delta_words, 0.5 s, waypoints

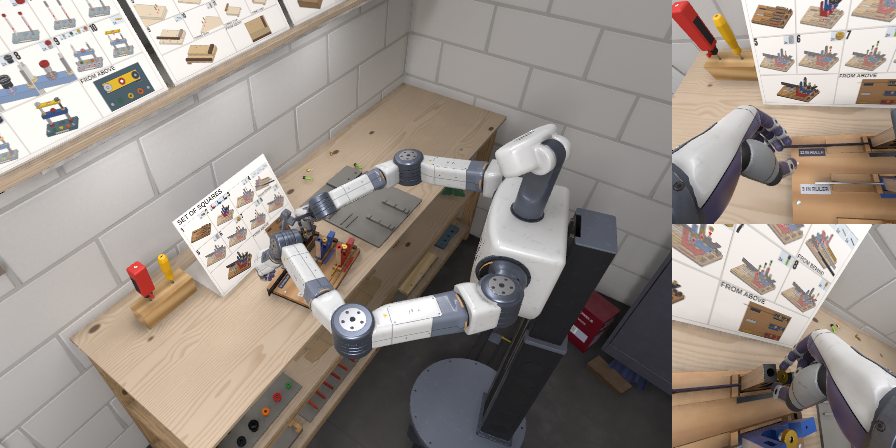R -114 1162 1151, 0 100 0, -53 0 85, 9, tips 15 30 123, 16 64 125, 7 44 68, -9 40 60, -21 40 55. L -185 1105 949, 27 91 33, 96 -24 -11, 18, tips 15 -31 124, 21 -64 125, 4 -63 125, -12 -64 122, -27 -66 110. Base. Camera 1253, 0 70 72, 100 1 0

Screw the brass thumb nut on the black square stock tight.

R right 1 ccw 62 open 2t500498500i500500500m500500502r500500502l500500502 L away 1 open 1t500500500i500499500r500501500l500500500 B500499500
